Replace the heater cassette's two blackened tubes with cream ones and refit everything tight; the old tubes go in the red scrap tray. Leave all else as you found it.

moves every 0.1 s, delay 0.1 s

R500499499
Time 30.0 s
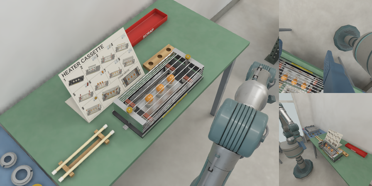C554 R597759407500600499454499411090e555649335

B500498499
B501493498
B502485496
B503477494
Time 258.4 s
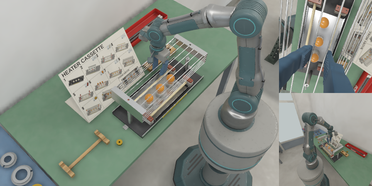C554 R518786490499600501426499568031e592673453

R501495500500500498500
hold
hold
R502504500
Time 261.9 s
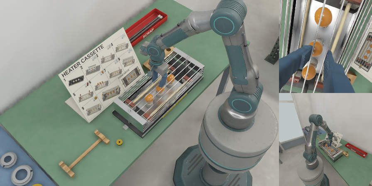C554 R518811491501600500426501568031e578678461

R501496500499500499500
R501496500500500500500
hold
hold
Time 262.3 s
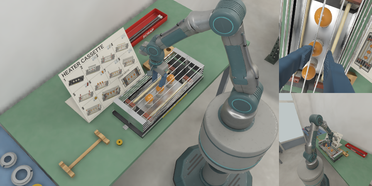C554 R518811491501600500426501568031e577678461

hold
hold
R501495500
R500496500
R501496499
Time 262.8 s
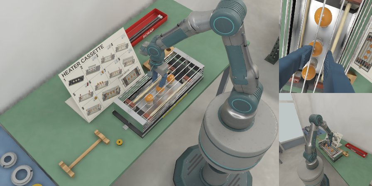C554 R518811491500600500426500568031e578678461

R503496498
R503495498
R501496498
R502496500
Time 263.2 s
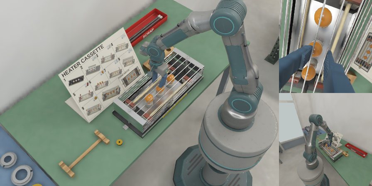C554 R518811491500600500426500568031e578678461

R503496501
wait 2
R501496499
R501497499
hold
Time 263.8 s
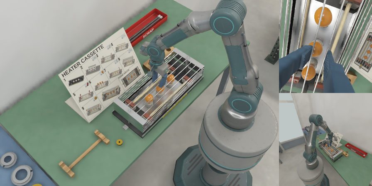C554 R518811491500600500426500568031e577679461

hold
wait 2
R502500500500500500510
R502500500500500500506
R502500500500500500500
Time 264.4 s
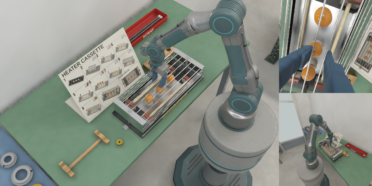C554 R518812491500600500426500568031e577679461

hold
hold
R500497500
R500493501
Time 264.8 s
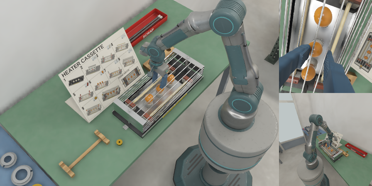C554 R518812491500600500426500568037e577679461

R500486501
R500478499
R498469494500496500500
R493464486499489500500
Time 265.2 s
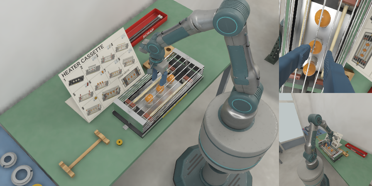C554 R517804491500600500425500566037e582677458

R483473469499476501500
R474487453498465501500
R469498442498458501500
R467501440497456501500
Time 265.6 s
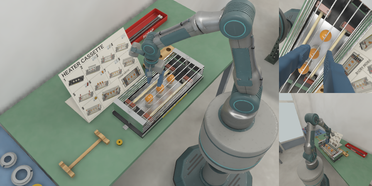C554 R510797477500600498407500536037e583675454

R468502439497455502500
R468501440497455503500
R468501440497455504500
R467501440497455504500
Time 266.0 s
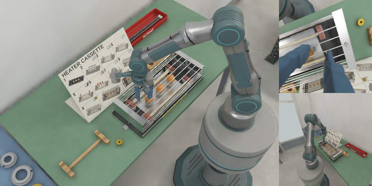C554 R496797453500600496403498474037e575678448

R467502440497455504500
R468502440497455505500
R468501440497455505500
R469504442497457505500
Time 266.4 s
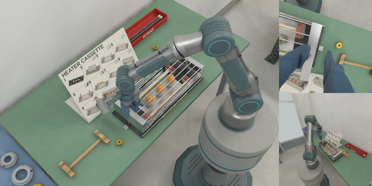C554 R481798426499600492444492417037e563684438

R475522453497466505500
R483542468498476504500
R492553484498488502500
R498552495
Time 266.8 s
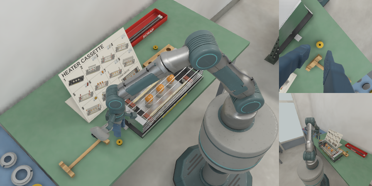C554 R473809412498599489477489403037e554690433

R501541501499500501500
R502528501
R502513500500500501500
hold
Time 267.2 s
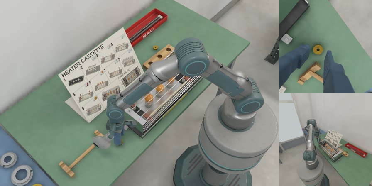C554 R473825412498599488478488403037e545697431

hold
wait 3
R500499501
hold
hold
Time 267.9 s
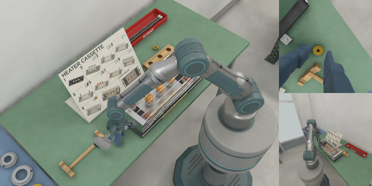C554 R473825412498599488478488403037e545698431

hold
R502503500
R502509499
R501515499
R501517500
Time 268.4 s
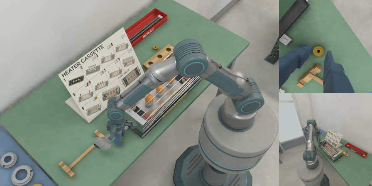C554 R473827412498599488478488403037e544698431

R502514502
R502509503
R502503502
hold
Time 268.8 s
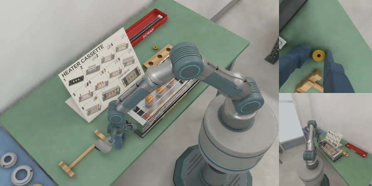C554 R473833412498599488478488403037e541701431

hold
R501499500500500501481
hold
hold
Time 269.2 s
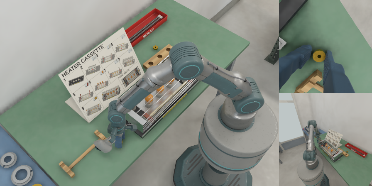C554 R473834413497599488478488403028e541701431

hold
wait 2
R502489500
R502478500
R501462500
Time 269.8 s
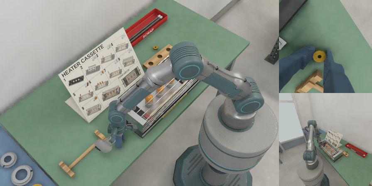C554 R473832413497599488478488403028e543699431

R501451500500499500500
R502442502501495500500
R503442505501489500500
R505456510502476502500
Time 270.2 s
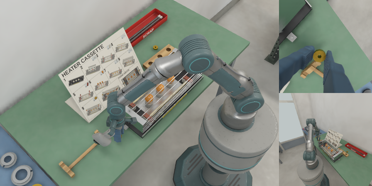C554 R473815413497599489481488403028e550693432

R507475515504464503500
R508488517505457503500
R508493517505456502500
R508494518505456502500
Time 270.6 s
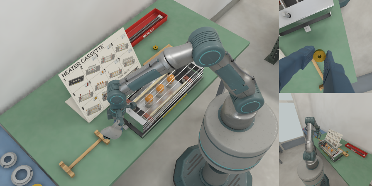C554 R475803418497600491525492404028e557688435

R508494518504456501500
R508494518504456501500
R508494517504456501500
R509494517505456500500
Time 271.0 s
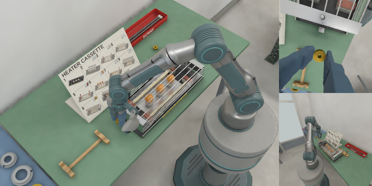C554 R478801426499600496582499443028e560686437

R509493518505456500500
R508494518504456499500
R508494518504456498500
R508494517504456498500
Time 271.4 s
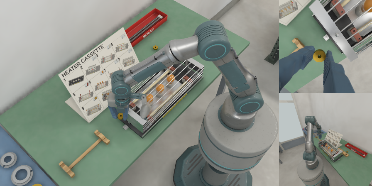C554 R481799433500600501600500502028e562684439

R508493517504455498500
R508493518503455497500
R508494518503456496500
R508494518503457496500
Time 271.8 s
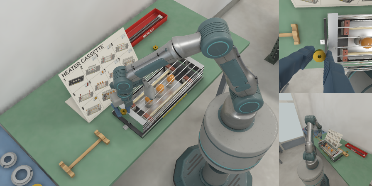C554 R483797439501600505584496554028e564683440

R508495517504457496500
R508499516503460496500
R507506513503466496500
R504511508501479498500
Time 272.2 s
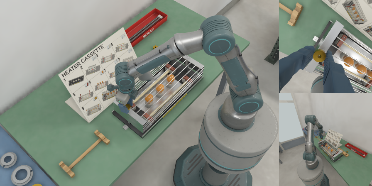C554 R486796446503599510538490592028e566682441

R503513503501491499500
R502508501
hold
hold
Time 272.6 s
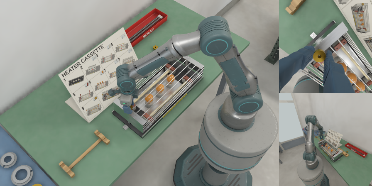C554 R487801448503599512519487597028e564683442

hold
hold
R501500500
R501502500
R501502500
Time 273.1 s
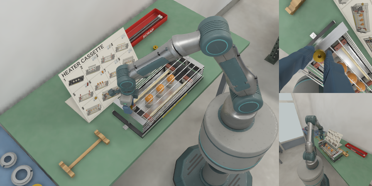C554 R487801448503599512520488597028e564683442

R501502500
R501502500
R501502500
R502502500
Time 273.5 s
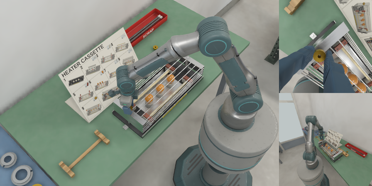C554 R486802448503599512520488597028e563683442

R502501500
R502500500
hold
hold
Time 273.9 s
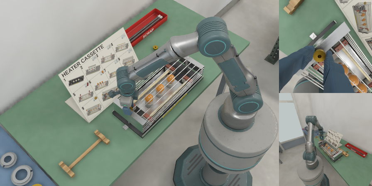C554 R487803448503599512520488597028e563684442

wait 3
R502499501
hold
hold
R502501500
R502503500
R502504500
R503502500500504500500
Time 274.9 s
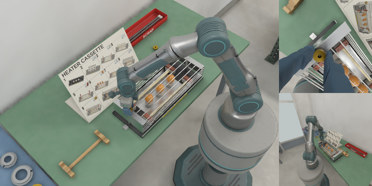C554 R486805448503599512520488597028e562684442

R506501499500525500500
R508501497500548500500
R509501496500561500500
R508501494499563500500
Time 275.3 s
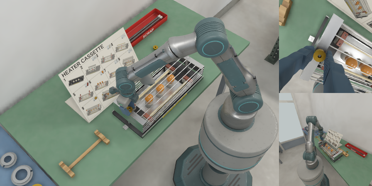C554 R488805448507599510559488580028e561685442

R506501493499563500500
R505501492499564500500
R503501492499564500500
R501501492499564500500
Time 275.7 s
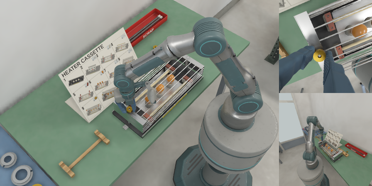C554 R490805445512599501599488504028e560685443

R499501493499563501500
R497501494499564501500
R496501495499564501500
R495500496500564500500
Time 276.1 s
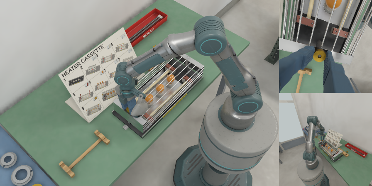C554 R488805442508599491566488426028e560685445

R494500498500564500500
R494500500500564500500
R494500502500564501500
R494500504500564501500
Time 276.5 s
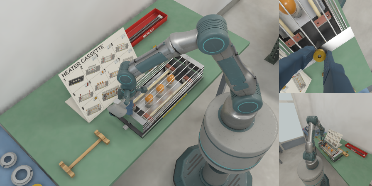C554 R485805441499599488484488402028e562684445

R495500506500564501500
R497500507500563501500
R498500508500562501500
R500500508500561501500
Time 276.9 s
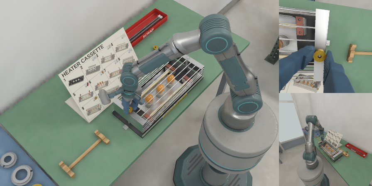C554 R483805443490599494414489451028e565683444

R502500509500561501500
R503500509500561501500
R505500508500562501500
R507500508500562500500
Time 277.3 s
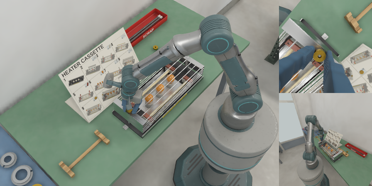C554 R482805446490599505411488543028e565682443

R508500506500563500500
R509500505500562500500
R508500503500544500500
R506500501500520500500
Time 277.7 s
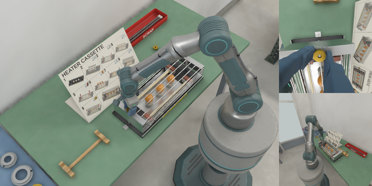C554 R484805448496599511464488593028e564683442

hold
R503500500
hold
R503500501500500500511
R503500502
R501499502500491500500
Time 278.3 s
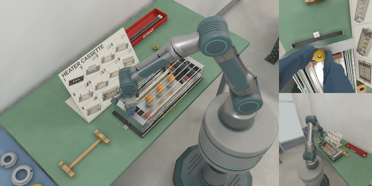C554 R485805448496599511472488595028e563683442

R497498501500468500500
R492496498501448500500
R492497495501438500500
R495498492500437500500
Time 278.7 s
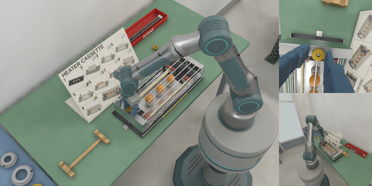C554 R483805448492599509430488570039e564683442

R497498490500437501500
R500498490500437501500
R502498490500437501500
R504499490500438500500
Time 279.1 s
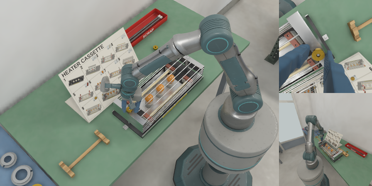C554 R481805444488599499401488489039e565682443

R506499491500438500500
R508499492500437500500
R510498494499437500500
R511498495499437500500
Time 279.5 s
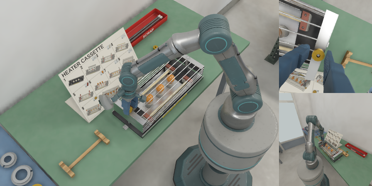C554 R484805440494599490455488412039e564683444

R512499498500437500500
R512499500500437500500
R512499502500437499500
R511499505500438499500
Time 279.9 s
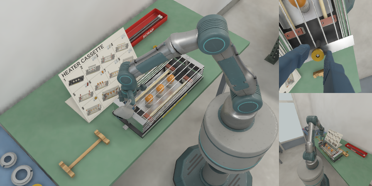C554 R488804440503599488530488405039e563684444

R509499507501438500500
R508499508501437500500
R506499509501437500500
R504499510501438499500
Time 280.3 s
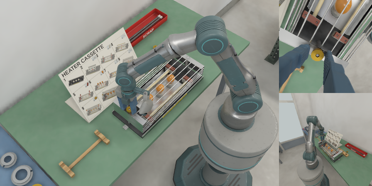C554 R491805443511599497596489474039e561685444

R501498511501438499500
R499498511501437500500
R497499510501437500500
R495499508501438500500
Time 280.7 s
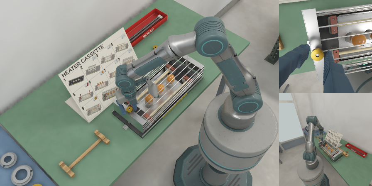C554 R490805448510599507581488558039e561684443

R493500506501438500500
R493500503501447500480
R496500499500469500500
R500499496500499500500
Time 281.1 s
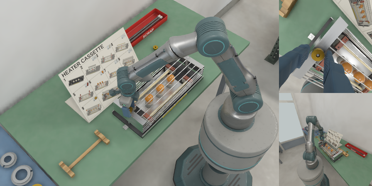C554 R487805449504599512526488596038e562684442

R504499496500531501500
R507499496500553501500
R507499495500562501500
R506499494499563500500
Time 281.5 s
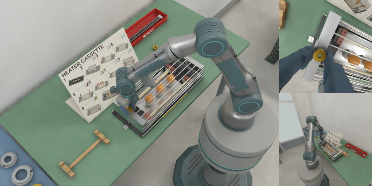C554 R489805447508599509567488574028e561685442

R504499493499563500500
R503499493499563500500
R501499493499563500500
R500499494499563501500
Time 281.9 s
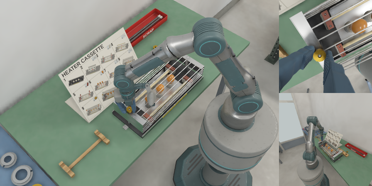C554 R490805444512599500599488495028e559686443

R498499494499563501500
R497499495499563500500
R496499497500563500500
R495499498500563500500
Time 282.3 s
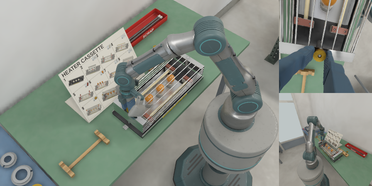C554 R488805441507599490559488420028e560685445

R495499500500563500500
R495499501500563501500
R495499503500563501500
R496499504500563501500
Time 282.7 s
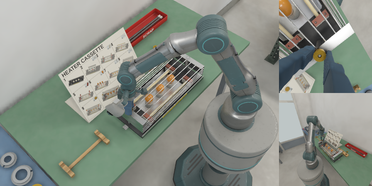C554 R484805441496599489465488407028e563683445

R497499506499563500500
R498499507499563500500
R500499507500563501500
R501499508500562501500
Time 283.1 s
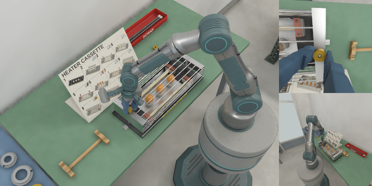C554 R482806444489599496406488469028e565683444

R503499508500562500500
R505499507500563500500
R506499507500563500500
R507499506500563500500
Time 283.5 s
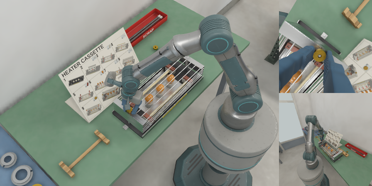C554 R483806446489599505411488544028e565682443

R508499504500563500500
R508499503500553500500
R506499501500531500500
R503499500
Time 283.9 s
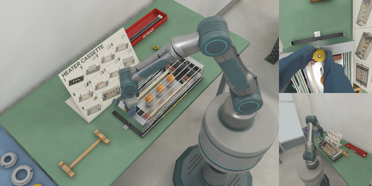C554 R485806448496599512469488594028e563683442

hold
hold
R501498501500499500510
R500498501500495500500
R497497501500475500500
